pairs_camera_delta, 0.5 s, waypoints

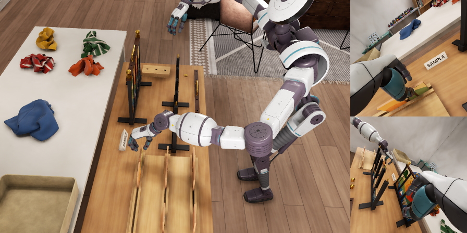R 10 -525 2085, -15 81 57, -64 36 -68, 41, tips 21 27 153, 30 88 155, 6 88 154. L -178 157 1767, -7 73 68, 100 8 2, 23, tips 21 -36 153, 30 -80 155, 6 -80 155. Base. Camera 1453, 4 -74 -67

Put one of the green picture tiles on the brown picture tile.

R: position x=+0 y=+0 z=+0 grip=+1 thumb thumb_x=+0 thumb_y=+0 thumb_z=+0 index index_x=+0 index_y=+0 index_z=+0 middle middle_x=+0 middle_y=+0 middle_z=+1 | L: position x=-3 y=+33 z=+30 rotation rx=+0.0 ry=-0.3 rz=-0.4 grip=-6 thumb thumb_x=+0 thumb_y=-3 thumb_z=+0 index index_x=+0 index_y=+3 index_z=+0 middle middle_x=+0 middle_y=+2 middle_z=+0 | base forward=+0 left=+0 turn_left=+0.0
